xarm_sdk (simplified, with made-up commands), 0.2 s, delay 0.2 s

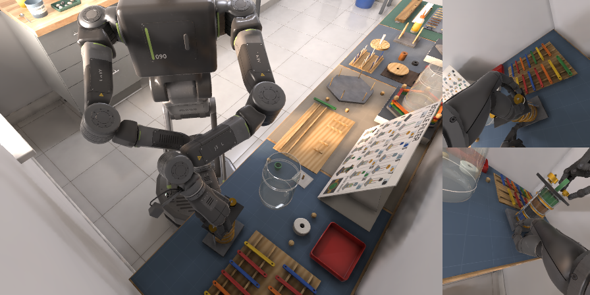R 432 96 10, 20 5 -98, 96 20 20, 0, tips 32 78 95, 29 110 121, 6 40 64, -10 37 59, -22 37 54. L 583 83 171, 0 0 -100, -60 -80 0, 21, tips 16 -29 124, 24 -65 125, 6 -64 125, -10 -42 56, -22 -42 51. Base. Camera 865 92 893, -61 4 -79, 9 100 -2
right.set_servo_cartesian([432.4, 95.7, 10.1, 168.3, -0.5, 102.2])
right.set_gripper_position(0)
right.move_thumb(32.5, 78.1, 94.6)
right.move_index(29.0, 109.5, 121.5)
right.move_middle(5.5, 40.1, 64.2)
right.move_ring(-10.0, 37.5, 59.0)
right.move_little(-22.1, 37.4, 54.4)
left.set_servo_cartesian([582.8, 82.6, 171.4, -179.8, 0.1, -36.8])
left.set_gripper_position(183)
left.move_thumb(15.7, -28.7, 123.8)
left.move_index(23.8, -64.7, 124.8)
left.move_middle(6.2, -64.1, 125.2)
left.move_ring(-10.3, -42.4, 56.0)
left.move_little(-21.8, -41.7, 50.7)
base.move(0.0, 0.0, 0.0)

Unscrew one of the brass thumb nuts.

right.set_servo_cartesian([429.2, 95.0, 4.2, 169.9, 0.0, 102.3])
right.move_thumb(32.4, 78.3, 94.4)
right.move_index(28.3, 99.1, 124.7)
right.move_middle(5.5, 39.9, 65.0)
right.move_ring(-10.0, 37.7, 59.1)
right.move_little(-21.7, 37.5, 55.2)
left.set_servo_cartesian([581.6, 83.4, 171.1, -179.8, 0.1, -83.1])
left.set_gripper_position(223)
left.move_thumb(15.7, -27.6, 123.6)
left.move_index(23.9, -66.5, 124.7)
left.move_middle(6.2, -67.1, 125.2)
left.move_ring(-10.6, -42.7, 56.0)
left.move_little(-21.0, -40.9, 51.2)
base.move(-0.2, 0.0, 0.0)
